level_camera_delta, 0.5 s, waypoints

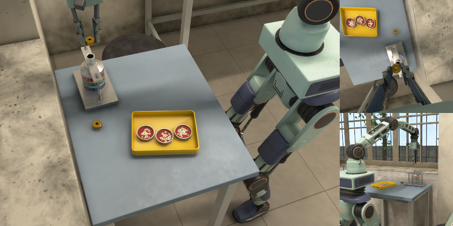R -198 698 844, 0 100 0, -94 0 -35, 28. Base. Camera 929, 4 78 63, 100 -5 0

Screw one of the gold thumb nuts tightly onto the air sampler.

R466534569501426501492 B500500500
